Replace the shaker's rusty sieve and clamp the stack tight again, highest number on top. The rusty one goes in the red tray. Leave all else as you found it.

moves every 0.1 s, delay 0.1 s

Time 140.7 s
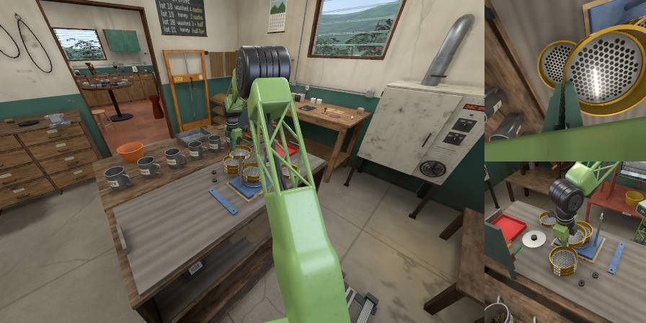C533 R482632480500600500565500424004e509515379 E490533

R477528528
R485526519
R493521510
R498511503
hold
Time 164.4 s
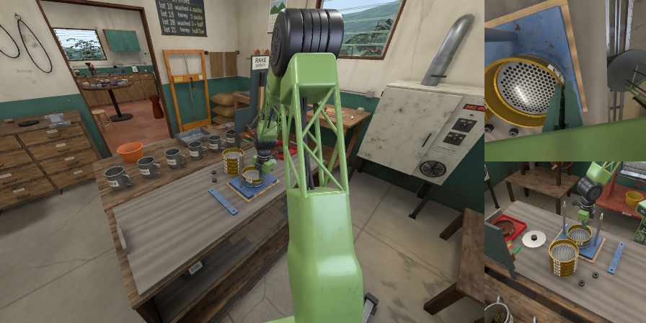C533 R523655433500600500565500424003e529500363 E490533

R500501500
hold
R500501500500500500515
hold
hold
hold
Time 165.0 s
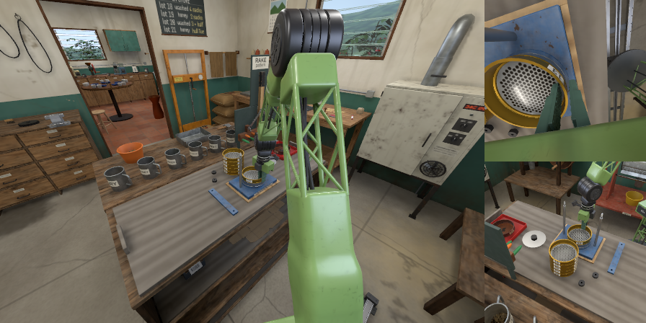C533 R524655433500600500565500424021e529500363 E490533

R500499500
R500491500
R500481500
R496475502
R491473506500500500507
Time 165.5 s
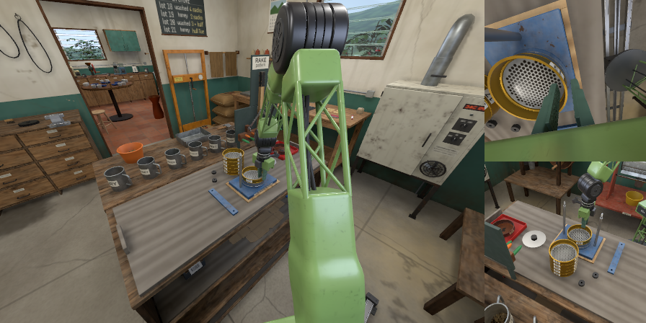C533 R523649433500600500565500424021e530498360 E490533

R481472513
R471472520
R465475525
R465478528
R466480531
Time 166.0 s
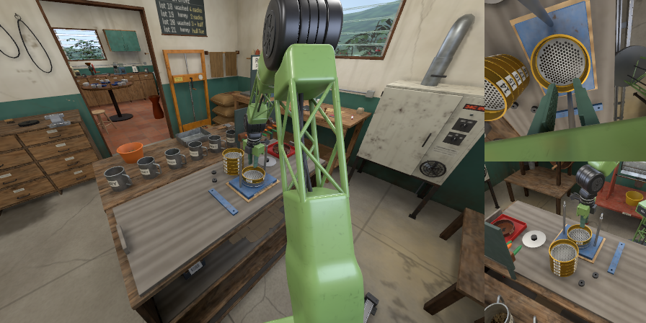C533 R510634443500600500565500424028e524495356 E490533

R466483533
R468486536
R469488538
R470492540
R471495541
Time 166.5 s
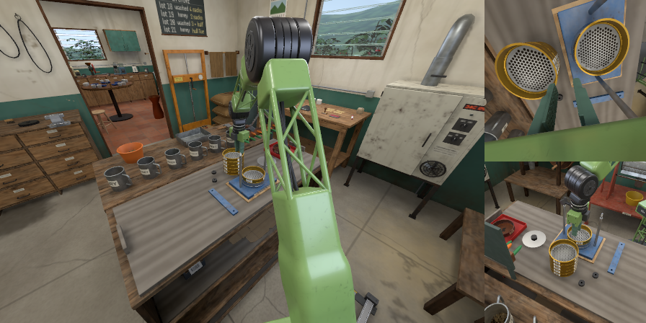C533 R490625465501600500565499424028e513505368 E490533

R472501541
R473506541
R474512540
R477517537
R484519526
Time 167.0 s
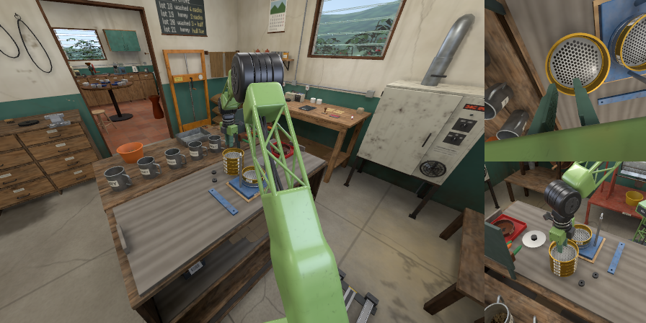C533 R476630487501600499565499424028e504522385 E490533

R491518515
R497509506
hold
hold
hold
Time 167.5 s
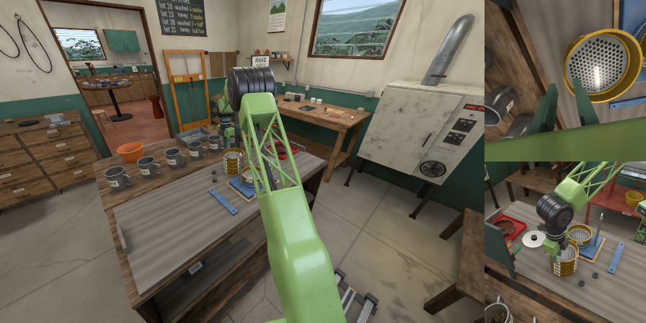C533 R473634492500600500565500424028e502527389 E490533

R500509500
R500517499
R499520500
R500517500
R500510500
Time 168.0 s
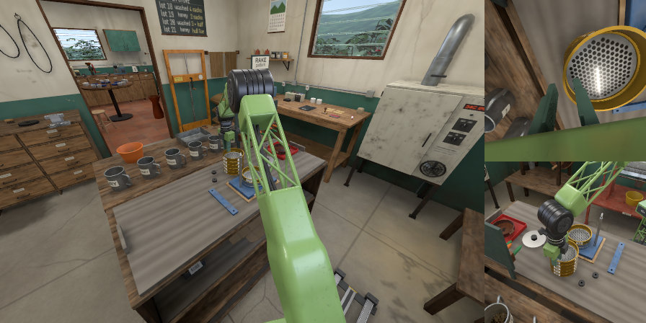C533 R473641491500600500565500424028e502529390 E490533

hold
hold
R500500500500500500472
hold
hold
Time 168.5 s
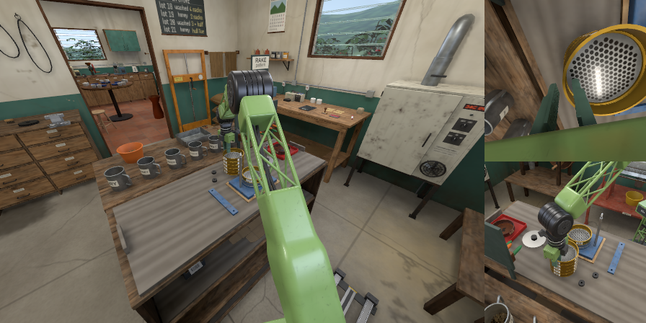C533 R473643491500600500565500424012e502529391 E490533

hold
hold
hold
hold
hold
R500493500
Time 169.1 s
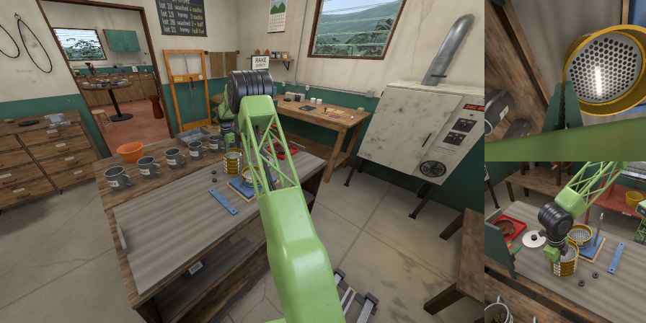C533 R473643491500600500565500424004e502529391 E490533

R501486499
R504479494
R509476489
R519475479
R527480469
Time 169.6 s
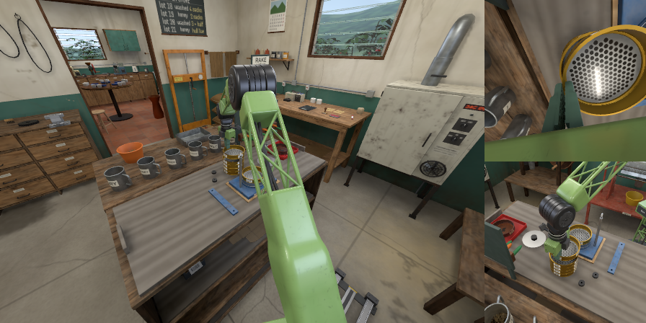C533 R475635489500600500565500424004e504524387 E490533

R532488464
R533497464
R533507464
R531515465
R527523468
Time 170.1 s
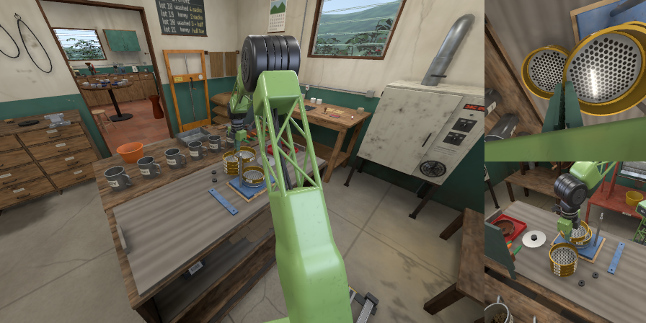C533 R494632468500600501565501424004e515507371 E490533

R524527473
R516526481
R508520490
R503511496
hold
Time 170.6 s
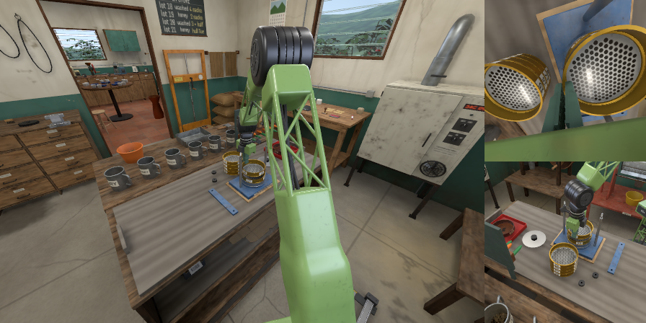C533 R502644457500600500565500424004e519506370 E490533

hold
hold
R500503500
R500506500
R500509501
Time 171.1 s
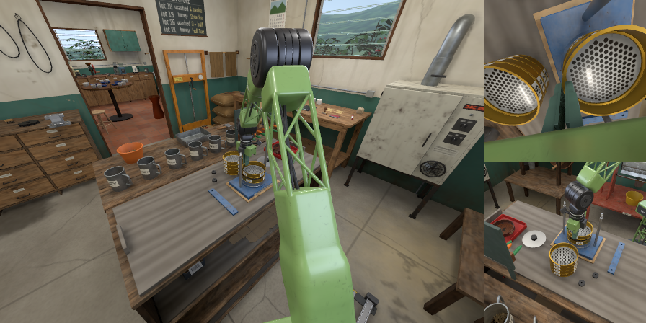C533 R503646457500600500565500424004e518507371 E490533

R500508500
R500505500
hold
hold
R500501500500500500515
hold
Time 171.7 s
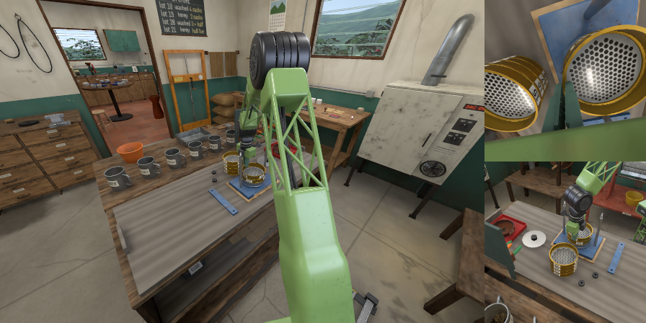C533 R503649457500600500565500424004e518508373 E490533

hold
hold
hold
hold
R500495500
R500485500
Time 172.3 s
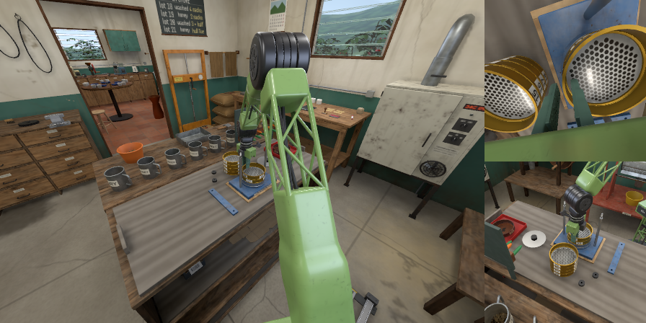C533 R503649457500600500565500424021e518508373 E490533

R498477502
R495473505
R489472513500500500507
R480471523
R472476531
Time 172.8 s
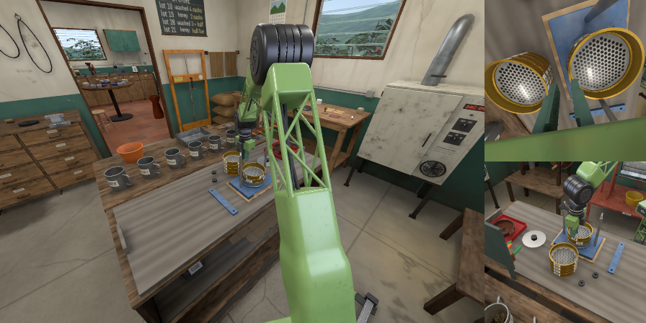C533 R500637460500600500565500424021e518505369 E490533

R468484535
R468493537
R467502538
R468512536
R471521533
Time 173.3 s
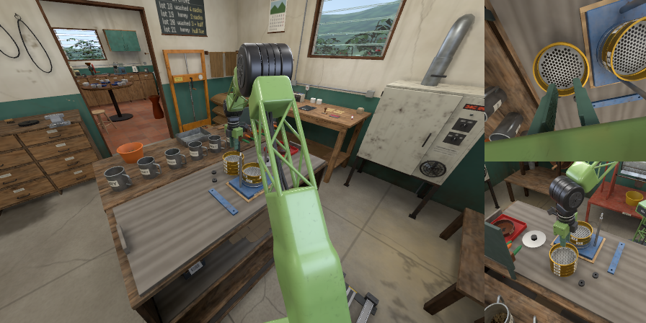C533 R483629479500600500565500424028e509515379 E490533

R477524526
R486523516
R494516507
hold
hold
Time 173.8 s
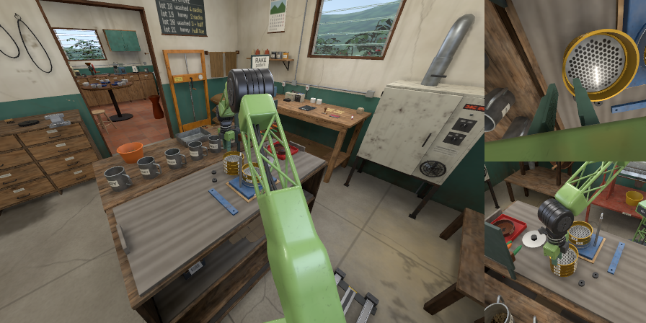C533 R473640491500600500565500424028e502529390 E490533

hold
hold
R500509500
R500517500
R500521501
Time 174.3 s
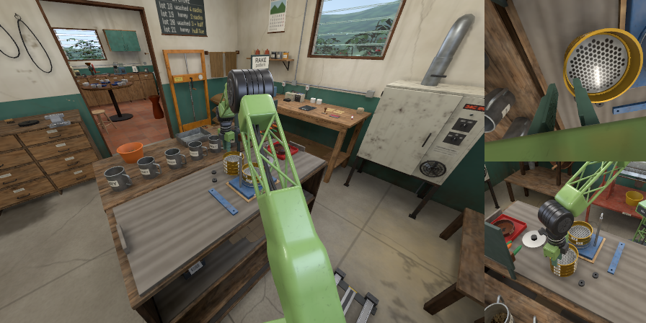C533 R473643491500600500565500424028e502530392 E490533

R500517500
R500510499
hold
hold
R500500501500500500472
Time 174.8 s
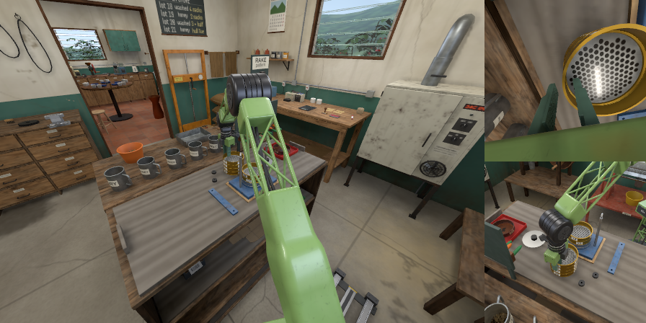C533 R473649491500600500565500424028e501532393 E490533

hold
hold
hold
hold
hold
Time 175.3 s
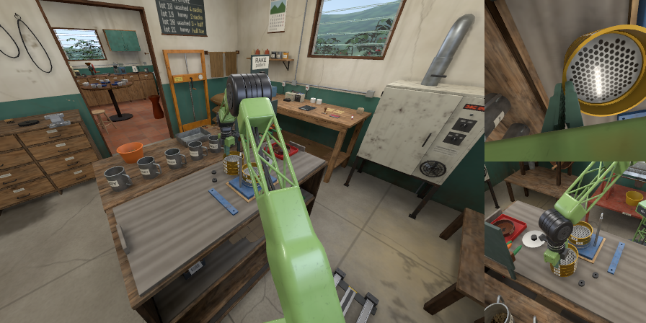C533 R473649491500600500565500424005e501532393 E490533

hold
hold
R500493500
R501485499
R504477496
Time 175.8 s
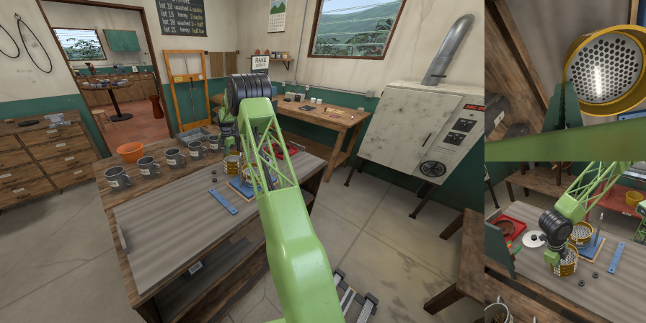C533 R473648491500600500565500424004e501531392 E490533

R508473492
R516471483
R523471474
R529476467
R531484465
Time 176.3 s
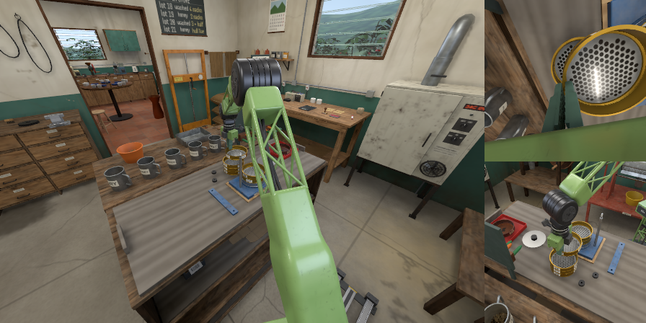C533 R481632482500600501565501424004e509516380 E490533

R532493463
R532501463
R530510465
R527517468
R519519477
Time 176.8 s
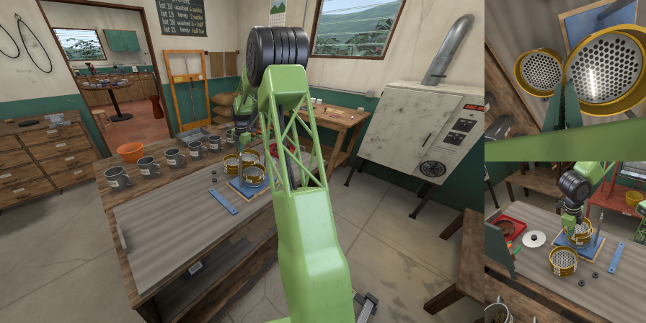C533 R498633462500600501565501424004e518504368 E490533

R511516487
R504510495
R501503499
hold
hold
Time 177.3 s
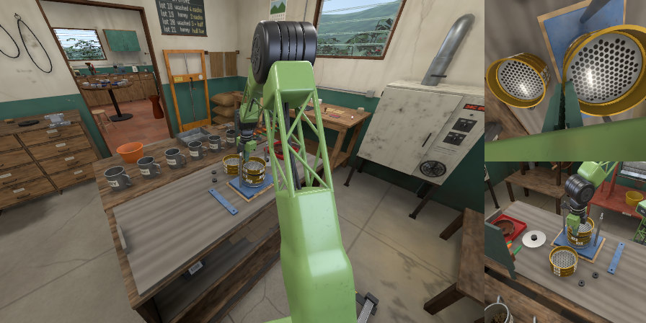C533 R503639457500600500565500424004e519504368 E490533

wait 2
R500503500
R501507500
R501510500
R500509500
R500505500
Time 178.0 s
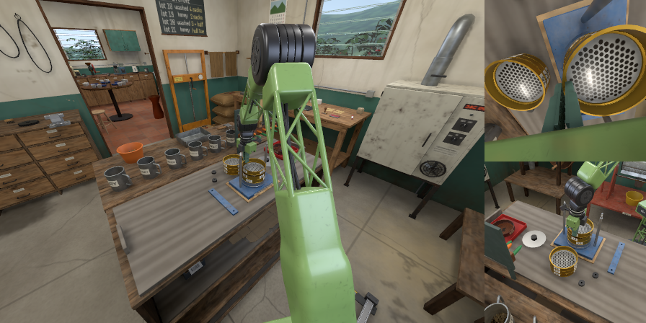C533 R503642457500600500565500424004e519505370 E490533

hold
hold
R500501499500500500515
hold
R500501500
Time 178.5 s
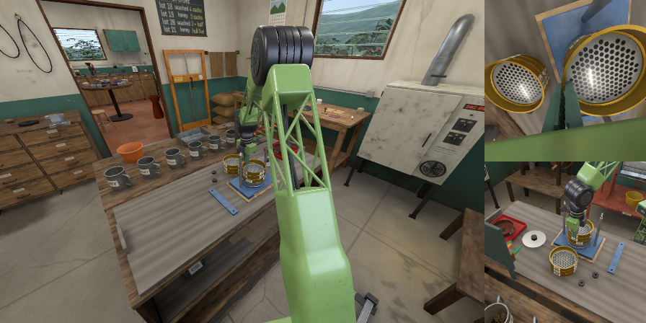C533 R503643457500600500565500424005e519506370 E490533

hold
hold
hold
R500495500
R500485500
R498477502
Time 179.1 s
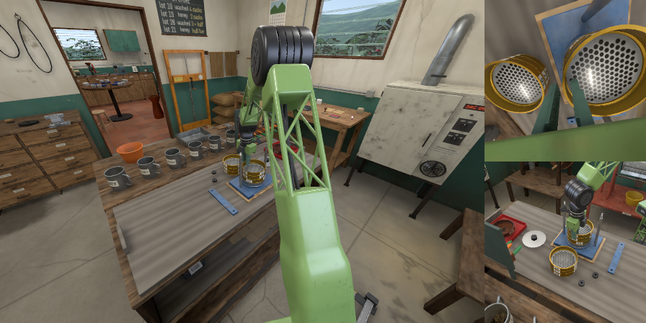C533 R503642457500600500565500424021e519505368 E490533

R495473505
R487475514500500500507
R477478525
R469487534
R466498538
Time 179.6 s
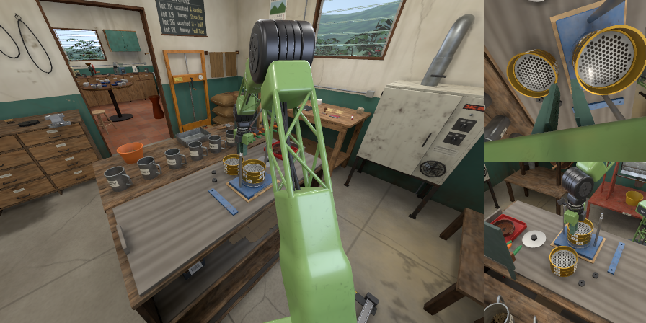C533 R495628466500600500565500424021e515506370 E490533

R467508539
R468517538
R471524534
R474531531
R480532524
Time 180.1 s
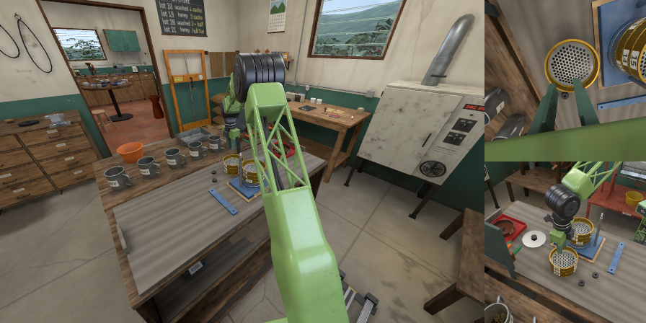C533 R478636486500600500565500424028e504525387 E490533

R488528514
R495517505
R498508501
R500502500
hold
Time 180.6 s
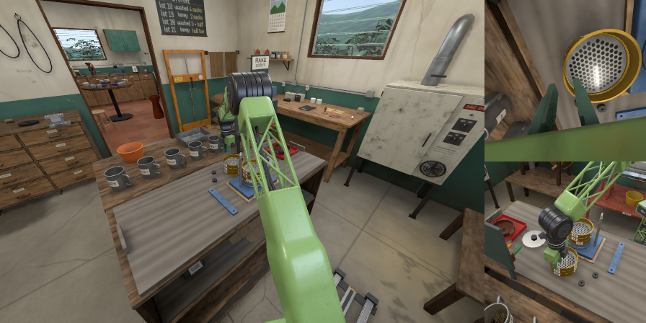C533 R473646491500600500565500424028e501531392 E490533

hold
R500508500
R500517500
R500520501
R500516500
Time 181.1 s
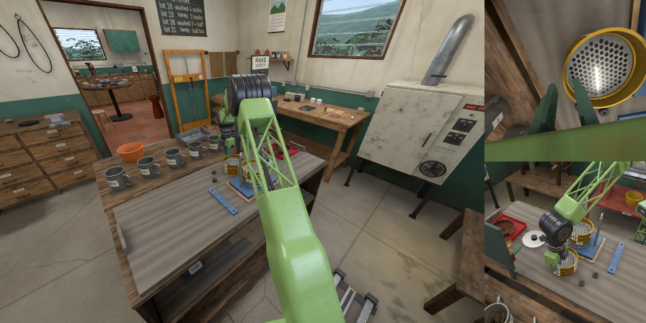C533 R473652491500600500565500424028e501533394 E490533

R500510500
hold
hold
R500500500500500500472
hold
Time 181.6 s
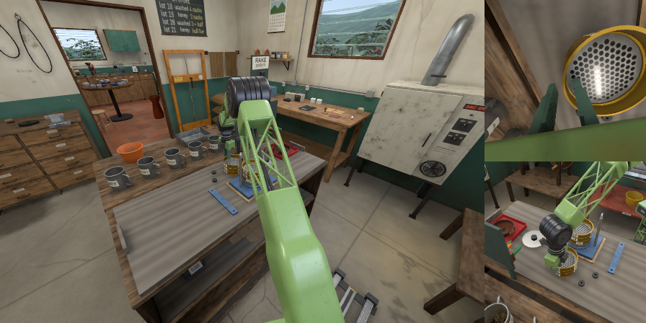C533 R473655492500600500565500424028e501534395 E490533

hold
hold
hold
hold
hold
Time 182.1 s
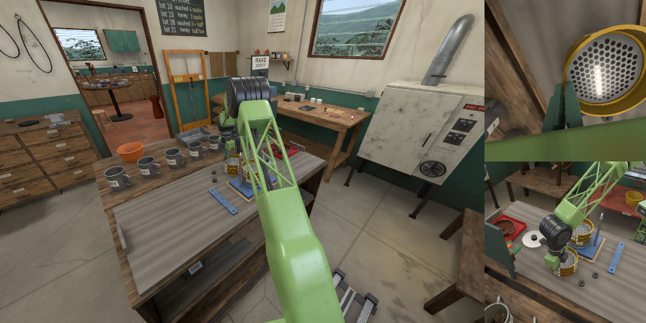C533 R473655492500600500565500424004e501534395 E490533

hold
R500492500
R500483499
R502472497
R505465494
R512458487
